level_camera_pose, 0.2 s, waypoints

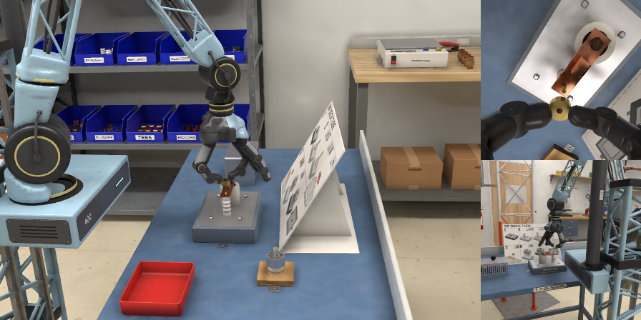R -61 572 1352, 0 100 0, 90 0 43, 16, tips 0 -21 159, 30 108 170, 0 18 160, -30 101 173. Camera 1520, -1 36 93, 100 4 0
R485643588500600500590500543016t500500500i500500500m500500500r500500500

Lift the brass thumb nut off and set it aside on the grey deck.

R485645585500600500596500527001t500516490i500503498m500477486r500498500
